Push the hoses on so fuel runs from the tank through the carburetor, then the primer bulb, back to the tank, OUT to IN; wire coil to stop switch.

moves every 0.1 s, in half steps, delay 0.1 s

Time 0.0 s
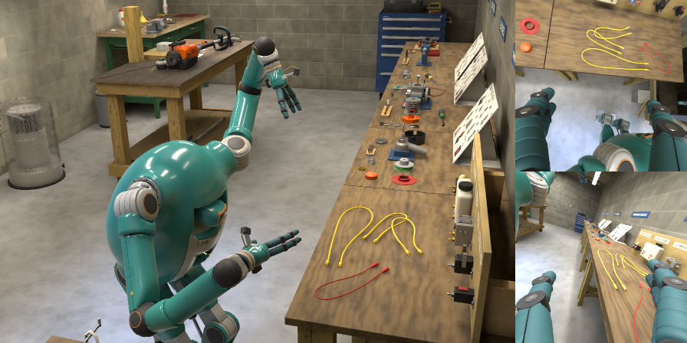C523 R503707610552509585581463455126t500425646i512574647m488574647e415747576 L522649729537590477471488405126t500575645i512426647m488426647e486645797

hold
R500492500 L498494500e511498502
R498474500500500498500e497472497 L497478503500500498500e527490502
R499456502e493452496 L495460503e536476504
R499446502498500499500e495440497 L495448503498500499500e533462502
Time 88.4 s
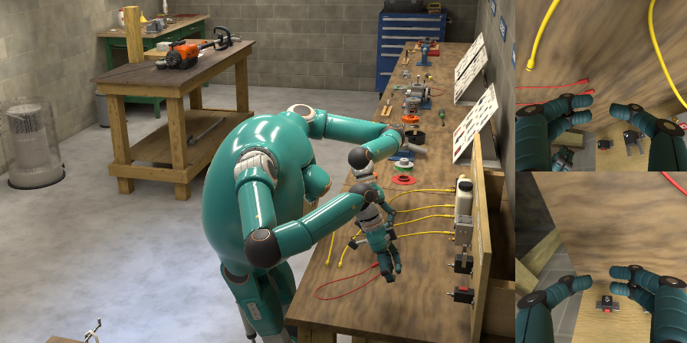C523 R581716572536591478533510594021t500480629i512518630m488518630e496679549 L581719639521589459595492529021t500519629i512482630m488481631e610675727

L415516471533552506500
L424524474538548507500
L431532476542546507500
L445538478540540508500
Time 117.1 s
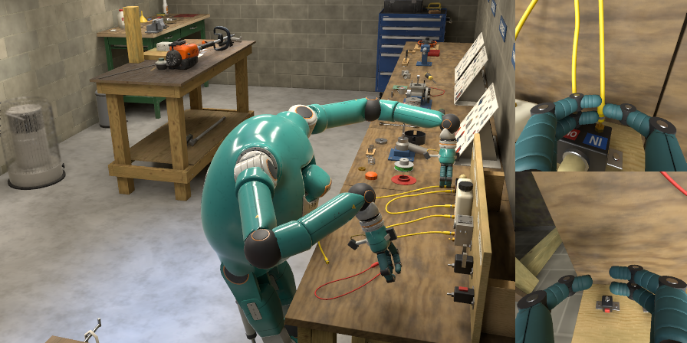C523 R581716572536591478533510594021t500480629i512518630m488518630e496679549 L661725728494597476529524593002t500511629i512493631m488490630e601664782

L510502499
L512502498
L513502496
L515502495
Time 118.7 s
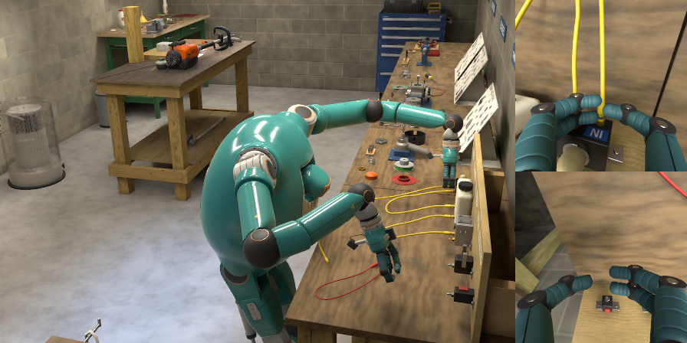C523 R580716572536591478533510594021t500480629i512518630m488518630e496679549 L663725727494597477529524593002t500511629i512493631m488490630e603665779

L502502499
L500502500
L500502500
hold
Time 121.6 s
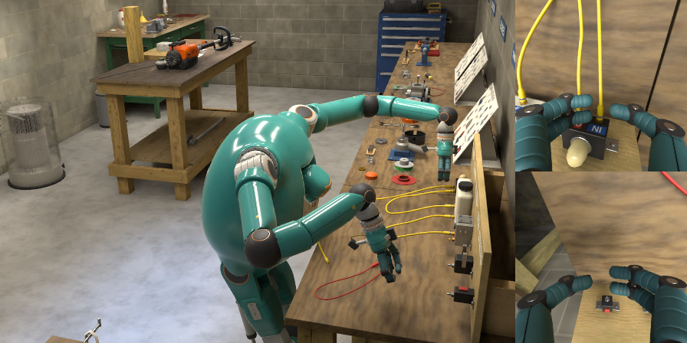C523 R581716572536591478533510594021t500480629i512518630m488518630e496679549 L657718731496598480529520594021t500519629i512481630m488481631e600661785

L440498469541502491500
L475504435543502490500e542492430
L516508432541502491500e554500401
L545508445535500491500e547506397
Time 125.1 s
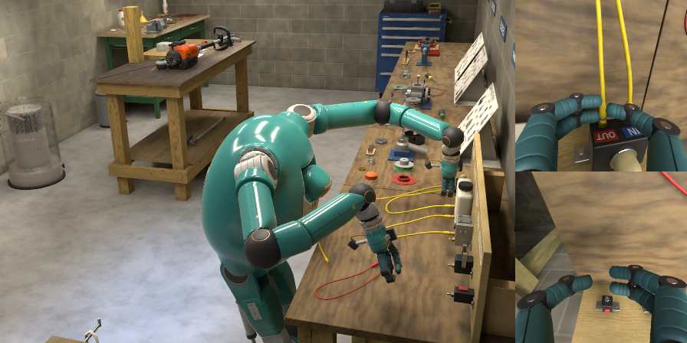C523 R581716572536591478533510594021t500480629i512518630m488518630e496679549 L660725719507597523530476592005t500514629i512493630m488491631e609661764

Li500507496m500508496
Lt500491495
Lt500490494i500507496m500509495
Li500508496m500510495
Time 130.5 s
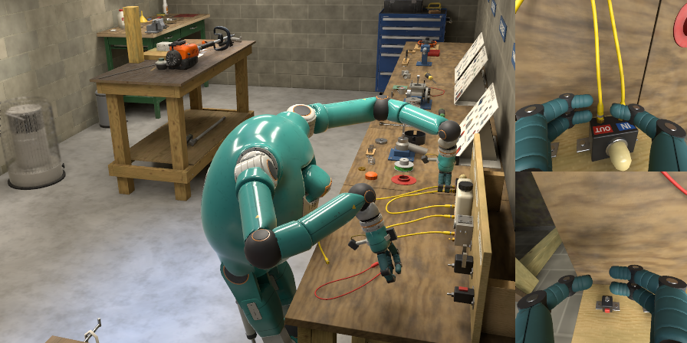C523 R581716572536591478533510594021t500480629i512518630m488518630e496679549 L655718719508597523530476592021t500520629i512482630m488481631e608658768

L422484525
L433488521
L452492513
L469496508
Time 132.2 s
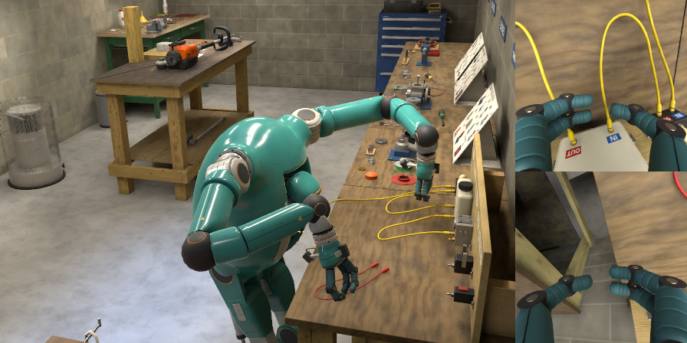C523 R542716551530591470554510583021t500480629i512518630m488518630e455679549 L631714687513597521551476583021t500520629i512482630m488481631e613653749

B495492468
B498496485
hold
hold
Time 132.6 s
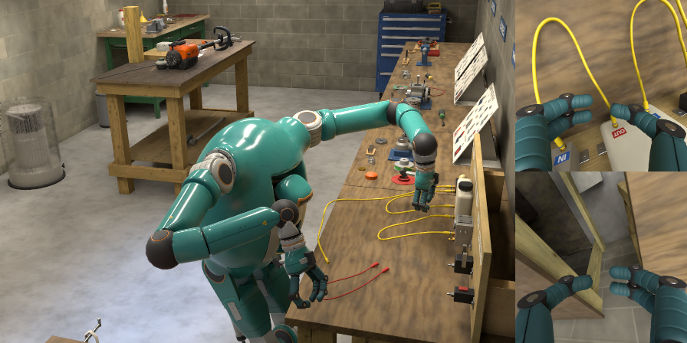C523 R524716544527591467563510577021t500480629i512518630m488518630e437679552 L627713671515597519559476577021t500520629i512482630m488481631e615653735

hold
hold
hold
hold
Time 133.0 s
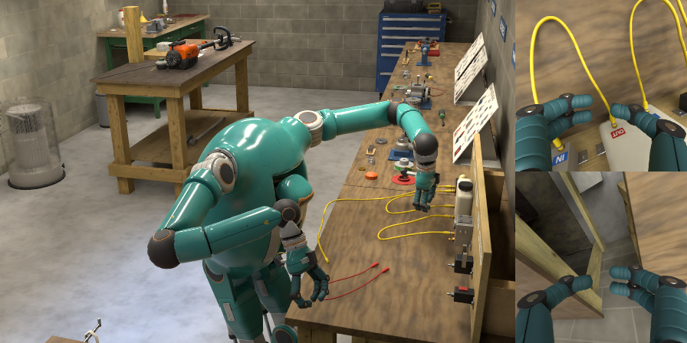C523 R525716545526591467562510577021t500480629i512518630m488518630e438679552 L628714672515597519559476577021t500520629i512482630m488481631e615653735

hold
L493500498495502496500
L482502493487506493500
L459504486473514485500
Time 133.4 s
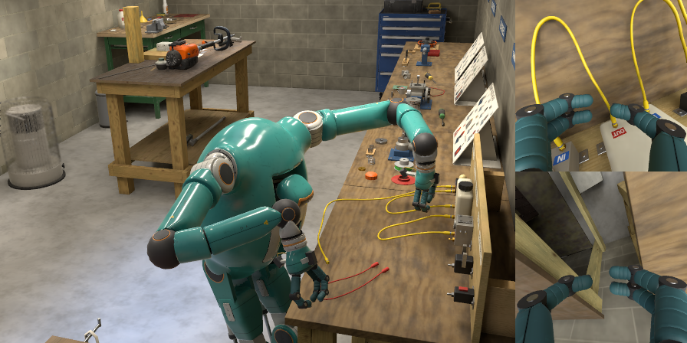C523 R525716545526591467562510577021t500480629i512518630m488518630e438679552 L627714671516597517559476577021t500520629i512482630m488481631e615653736

L436506479464522480500
L415508472463528481500
L402510464465532484500
L398510460475532494500
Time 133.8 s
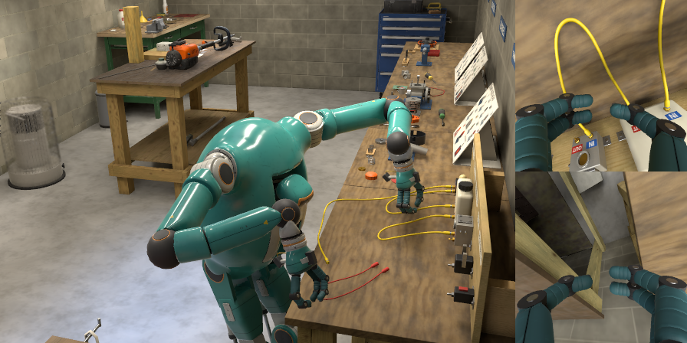C523 R525716545526591467562510577021t500480629i512518630m488518630e438679552 L614715666529595491568486572021t500520629i512482630m488481631e613653745

L398510460488532504500
L400510458497530510500
L401508457504528512500e516514419
L400508458510528510500
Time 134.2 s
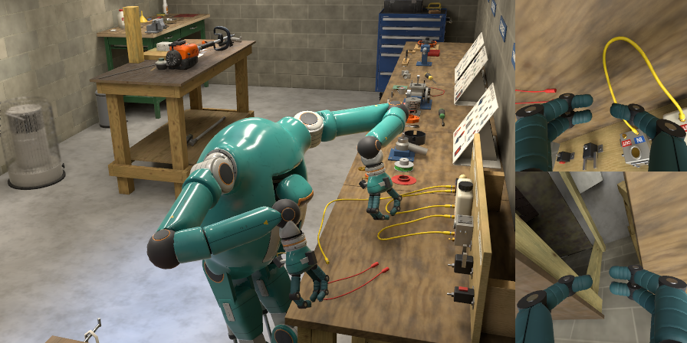C523 R525716545526591467562510577021t500480629i512518630m488518630e438679552 L592717657525593473583494555021t500520629i512482630m488481631e615658738

L400508458513528510500
L400510456516530511500
L401512457516528508500
L401522457519528508500
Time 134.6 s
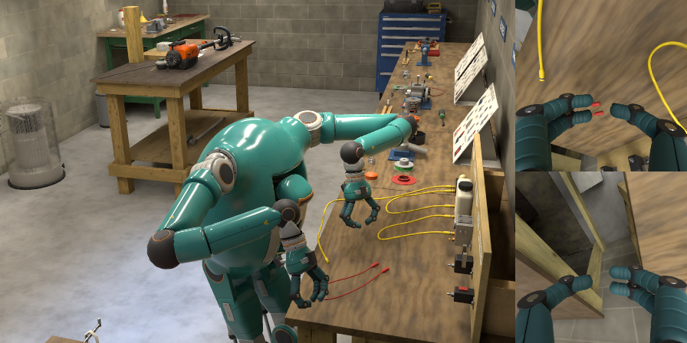C523 R525716545526591467562510577021t500480629i512518630m488518630e438679552 L570719648512597478594496535021t500520629i512482630m488481631e617661713

L407532458522528509500
L419546464525526509500
L438554472525522509500
L458544482516514508500
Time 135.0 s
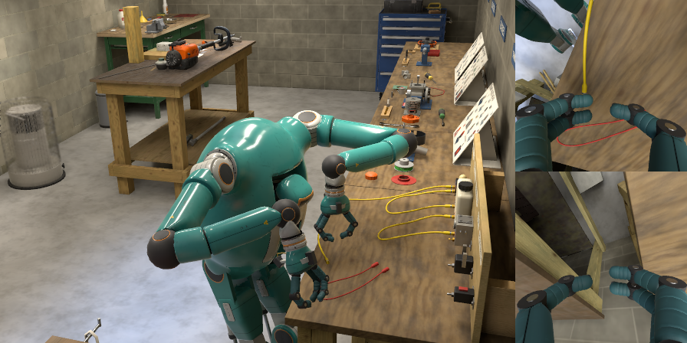C523 R525716545526591467563510577021t500480629i512518630m488518630e438679552 L549726640503600493599498514021t500520629i512482630m488481631e609667687

L477528490505506504500
L490514497
hold
hold
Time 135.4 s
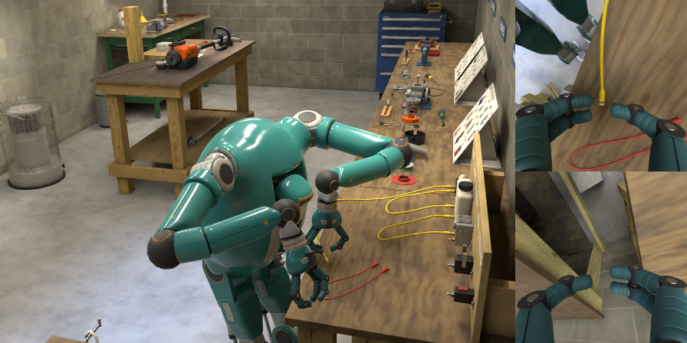C523 R525716545526591467562510577021t500480629i512518630m488518630e438679552 L543733637500600500600500507021t500520629i512482630m488481631e605672680

hold
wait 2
L501510502500498500500
L502520503
L502530503500496500500
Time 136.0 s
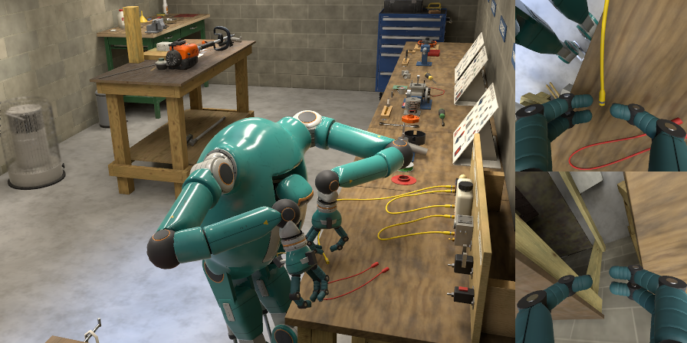C523 R525716545526591467562510577021t500480629i512518630m488518630e438679552 L543734637500600500600500508021t500520629i512482630m488481631e605673680

L502536503500496500500
L501530502
L501522502
L500516500
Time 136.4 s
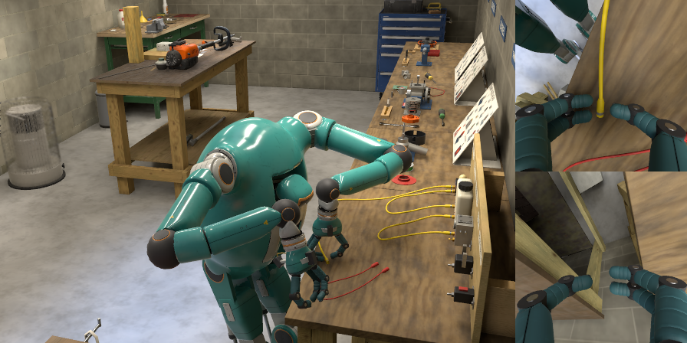C523 R525716545526591467562510577021t500480629i512518630m488518630e438679552 L543740638500600500599500510021t500520629i512482630m488481631e605677681

L500514500
hold
hold
Lt500499501
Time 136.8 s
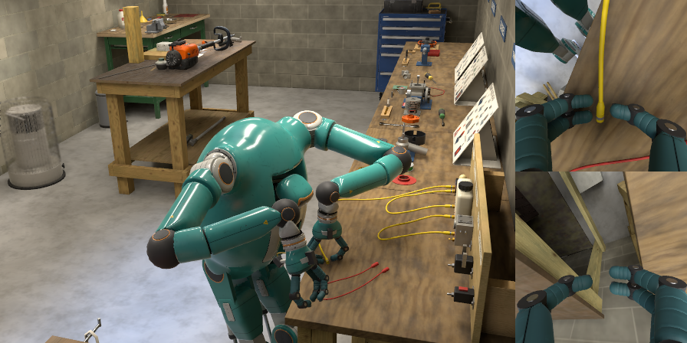C523 R525716545526591467562510577021t500480629i512518630m488518630e438679552 L543742638500600500599500510021t500520629i512482630m488482630e604678681

Li500499501m500500501
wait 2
Lt500495501i500504501m500504501
L498504501
Li500505500m500505500
L501506502t500497500i500505500m500505500
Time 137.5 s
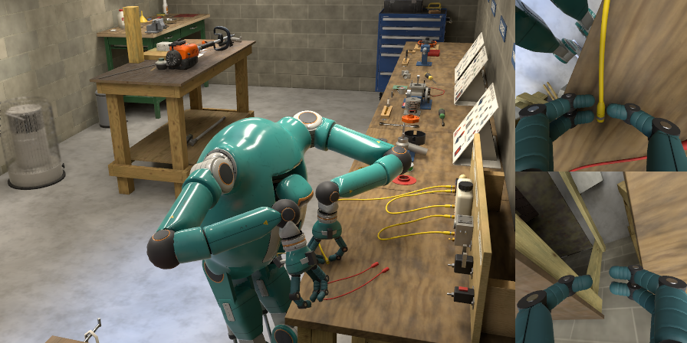C523 R525716545526591467562510577021t500480629i512518630m488518630e438679552 L543742638500600500599500510013t500515629i512485630m488485630e604678681

Li500505500m500505500
Lt500497500i500504500m500504500
Li500504501m500504501
Lt500502501i500504501m500499501
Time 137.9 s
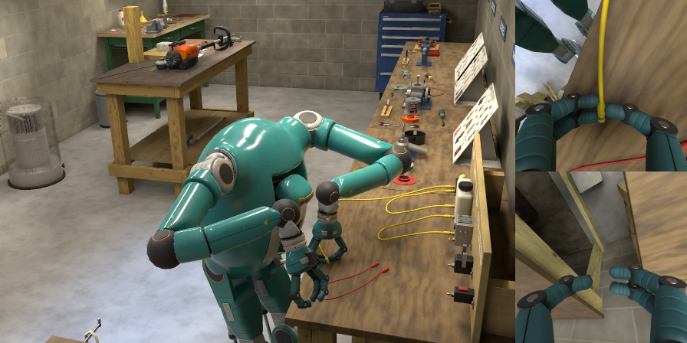C523 R525716545526591467562510577021t500480629i512518630m488518630e438679552 L543742638500600500599500510006t500513629i512490630m488489630e605678681

Li500505500
Lt500499500i500501500m500501500
Lt500494497i500503498m500505498
Lt500489494i500507496m500509496
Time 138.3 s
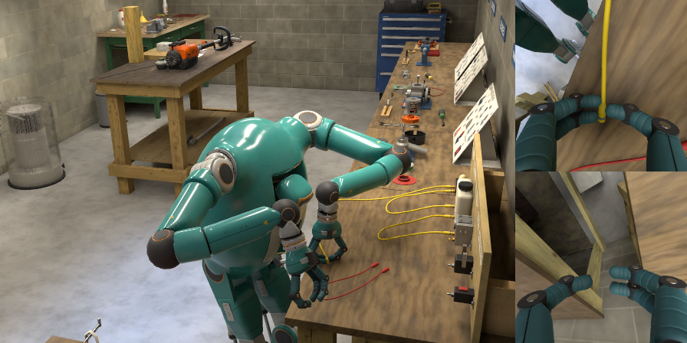C523 R525716545526591467562510577021t500480629i512518630m488518630e438679552 L543742638500600500599500510006t500514629i512492630m488490630e604678681

Lt500486492i500510494m500511494
hold
hold
L501494502
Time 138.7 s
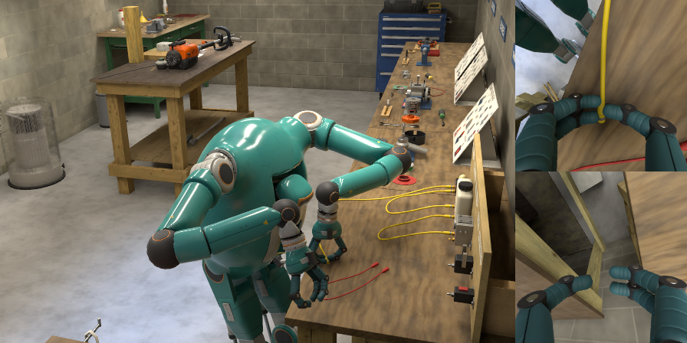C523 R525716545526591467562510577021t500480629i512518630m488518630e438679552 L543742638500600500599500510002t500511628i512492630m488491630e604678681

L501486502m500511494
L500476500i500511494
L500470500499498498500
L506456501490490497500
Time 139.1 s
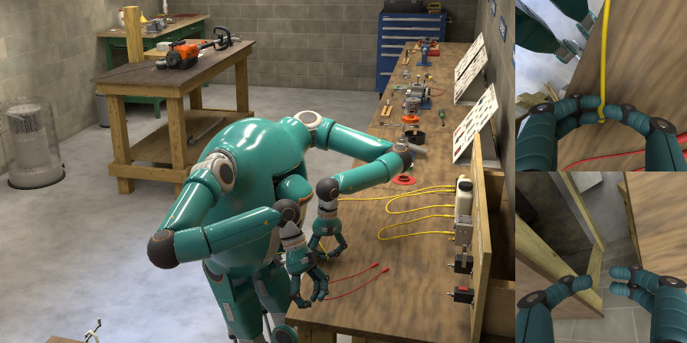C523 R525716545526591467562510577021t500480629i512518630m488518630e438679552 L543739638500600500599500510002t500511628i512492630m488491630e605676681

L517446502481482495500
L549448505471470495500
L582460508464460492500
L601474510461458492500
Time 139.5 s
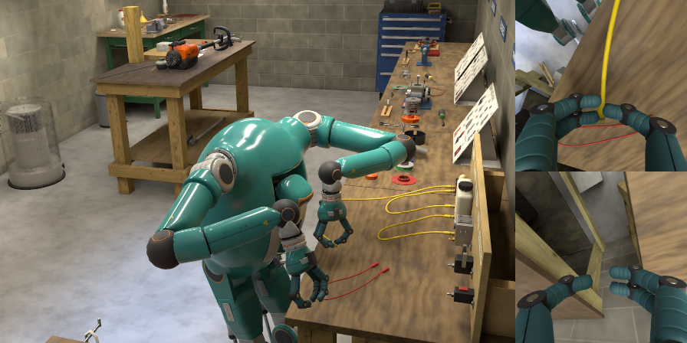C523 R525716545526591467562510577021t500480629i512518630m488518630e438678552 L551728638505598483596500528002t500511628i512492630m488491630e609670688

L607482508461458492500
L607488508468456494500
L606488507475456497500
L608488505490458500500
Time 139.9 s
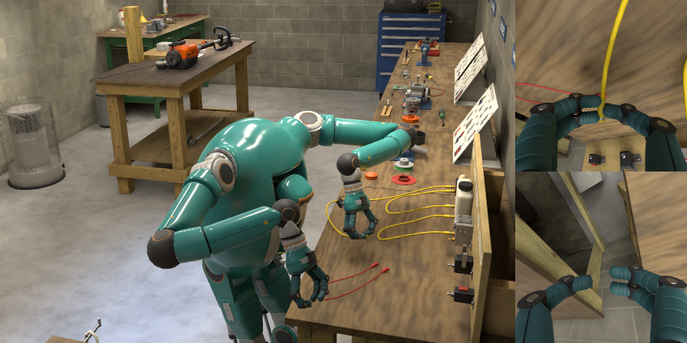C523 R525716545526591467562510577021t500480629i512518630m488518630e438679552 L575724640519590462582507557002t500511628i512492630m488491630e616669712

L609486504505458506500e502470542
L610488499518456514500
L606490494529454518500
L595496490539458521500
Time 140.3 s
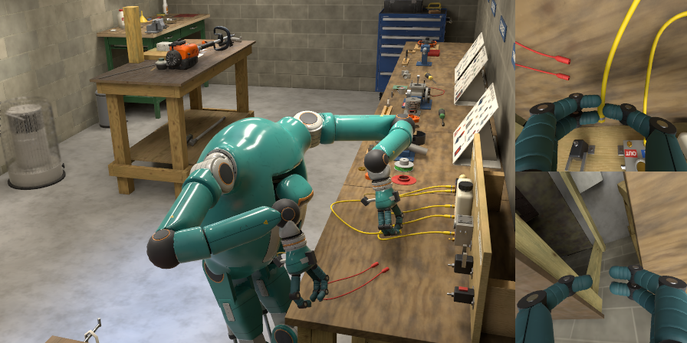C523 R525716545526591467562510577021t500480629i512518630m488518630e438679552 L599721640524594475558507581002t500511628i512492630m488491630e617664723

L585500485543462523500
L571506484544468521500
L561508484543474520500
L547508486531482514500
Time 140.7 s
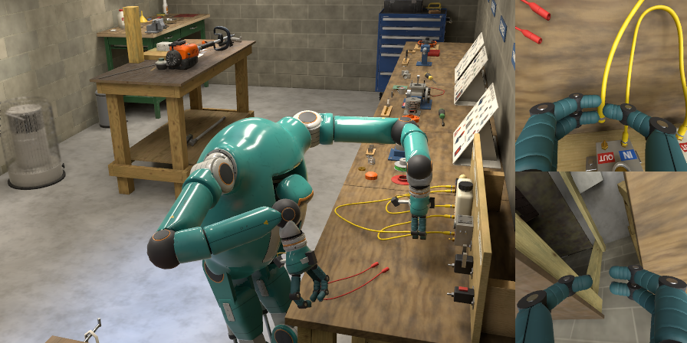C523 R525716545526591467563510577021t500480629i512518630m488518630e438679552 L616722638509599512535485592002t500511628i512492630m488491630e616662708

L539508488516490508500
L532508493507496502500
L525508493
L516504495
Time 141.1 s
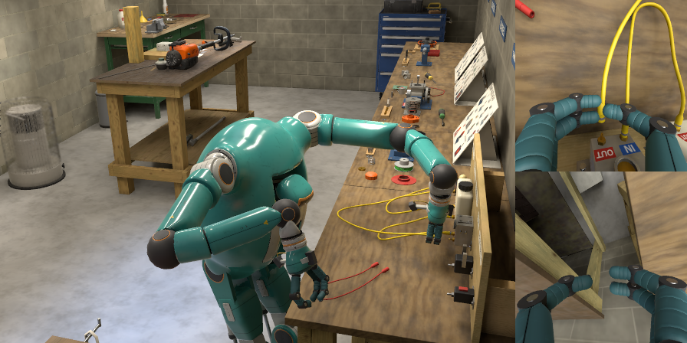C523 R525716545526591467562510577021t500480629i512518630m488518630e438679552 L624724636502597525530476592002t500511628i512492630m488491630e613664696

hold
hold
hold
hold
hold
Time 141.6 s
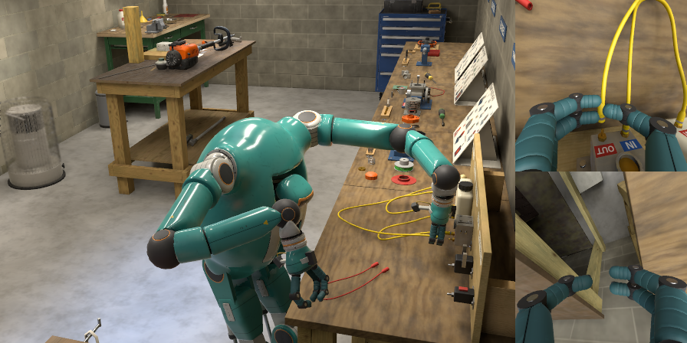C523 R525716545526591467562510577021t500480629i512518630m488518630e438679552 L625724635503597524530476592002t500511628i512492630m488491630e612664695

L506502501500502497500
L510502500498504494500
L511500501498504494500
L511502501498504494500
L512502499
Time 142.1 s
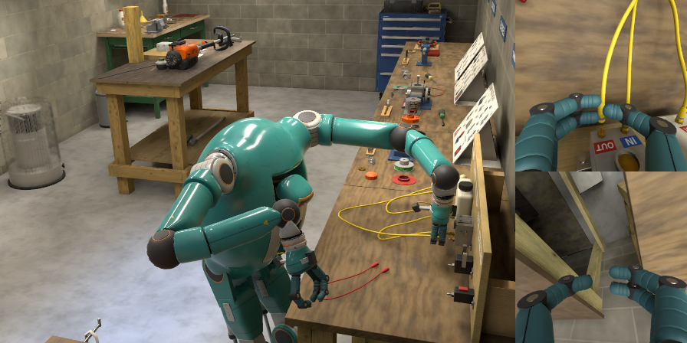C523 R525716545526591467562510577021t500480629i512518630m488518630e438679552 L627724635506597523531476592002t500511628i512492630m488491630e613664696

L512502499
L509504498
L506504498
L506502498
